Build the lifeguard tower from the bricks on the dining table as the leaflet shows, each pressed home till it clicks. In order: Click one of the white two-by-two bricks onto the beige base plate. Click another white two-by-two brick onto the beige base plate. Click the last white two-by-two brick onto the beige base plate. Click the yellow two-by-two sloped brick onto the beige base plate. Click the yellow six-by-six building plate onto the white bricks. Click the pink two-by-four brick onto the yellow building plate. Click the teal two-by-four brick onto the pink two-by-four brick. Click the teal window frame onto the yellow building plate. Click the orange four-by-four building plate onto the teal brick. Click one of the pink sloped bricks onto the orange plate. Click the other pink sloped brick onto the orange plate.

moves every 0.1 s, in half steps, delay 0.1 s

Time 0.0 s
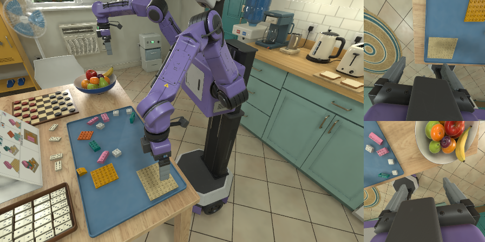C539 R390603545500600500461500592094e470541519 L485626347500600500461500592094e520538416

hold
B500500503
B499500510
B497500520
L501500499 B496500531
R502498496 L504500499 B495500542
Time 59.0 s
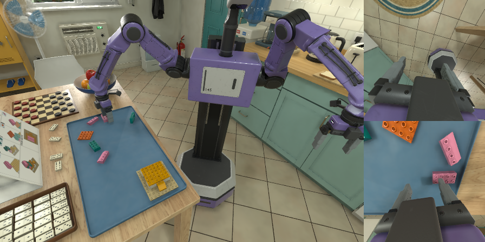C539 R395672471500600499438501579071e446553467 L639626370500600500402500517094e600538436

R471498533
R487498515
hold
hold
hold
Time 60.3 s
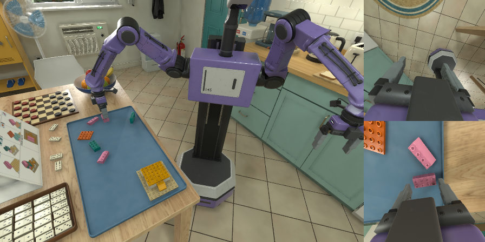C539 R389673477500600500446500584071e444555468 L639626370500600500402500517094e600538436

R500536500
R500524500
R500512500500500500481
hold
hold
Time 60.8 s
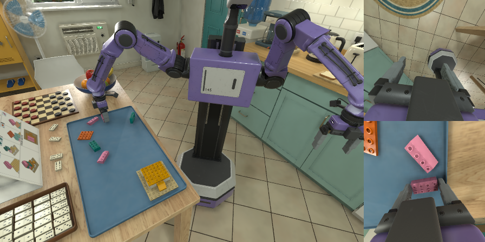C539 R389680477500600500446500584069e440558468 L639626370500600500402500517094e600538436

hold
R500498500
R500486500
R501470499500498500500
R507444493500496500500
R518428481500490500500
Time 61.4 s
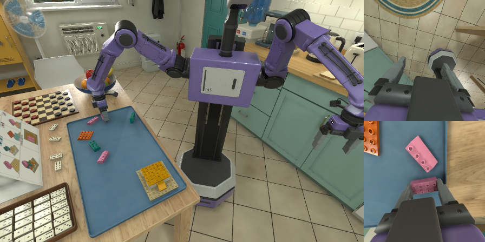C539 R389676476500600500445500584062e442556468 L639626370500600500402500517094e600538436

R541434453500478500500
R569454424500464500500e568454467
R594478395501452499500
R608492379501442499500
R617498368500438497500
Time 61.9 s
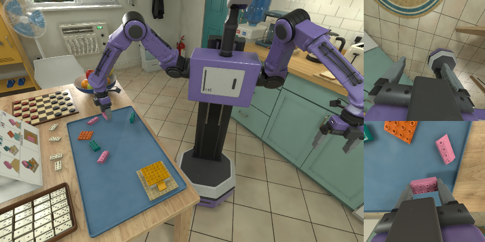C539 R399668465499600500431499572062e452549464 L639626370500600500402500517094e600538436

R620500365499436499500
R622500364499436499500
R622500364499436499500
R622500364499436499500
R622500364499436499500e573498456
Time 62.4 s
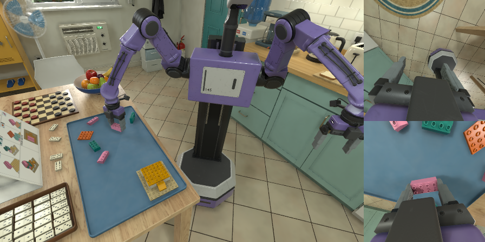C539 R424668436500600500406500534062e469544454 L639626370500600500402500517094e600538436

R622500364499434499500
R622500361499434499500
R622500361499434499500
R622500361499436499500
R622500361499436499500
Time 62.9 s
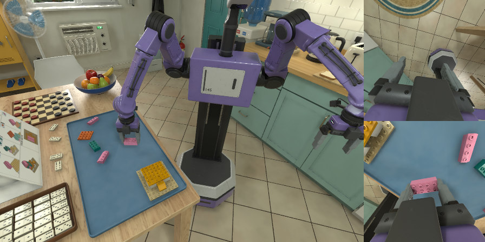C539 R445668413500600500400500495062e480545447 L639626370500600500402500517094e600538436

R622500361499436499500
R616500369499440499500
R605500381499446499500
R579500412499460499500e535528470
R551498441499472499500
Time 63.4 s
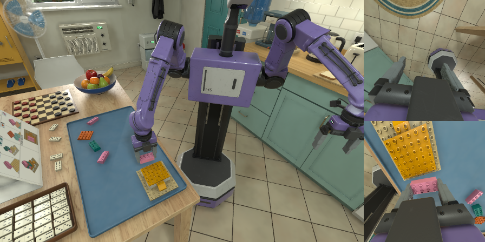C539 R467668388500600501410500457062e491550439 L639626370500600500402500517094e600538436

R525498468
R512498486
hold
hold
hold
hold
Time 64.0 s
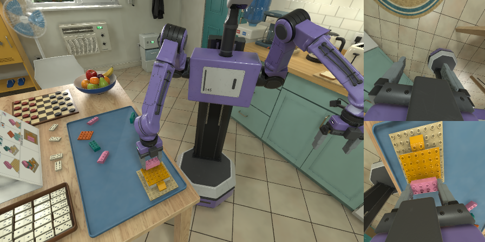C539 R472668383500600500414500449062e494552437 L639626370500600500402500517094e600538436

hold
R497500500
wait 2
R499502501
R499504501
R499510501
R499514501
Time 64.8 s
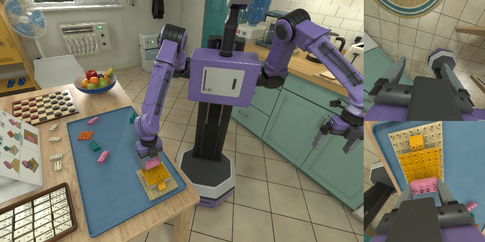C539 R471668383500600500414500449062e493553436 L639626370500600500402500517094e600538436

R500516500
R500516500
R500520500
R500526500
R500526500
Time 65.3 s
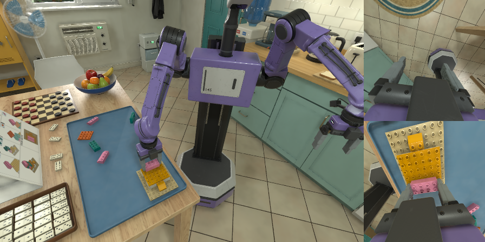C539 R471671383500600500414500449062e493554435 L639626370500600500402500517094e600538436

R500532500503500500500
hold
hold
hold
hold
R500526500
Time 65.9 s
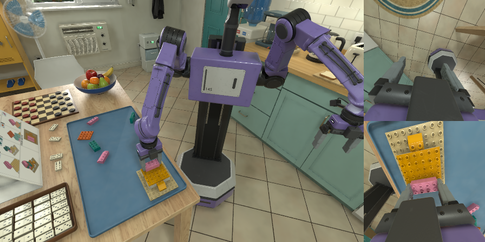C539 R471671383500600500414500449062e492555435 L640626371500600499402500517094e600538436

R500518500
R500508500
R500498500
R500494500
R500494500500500500500
hold
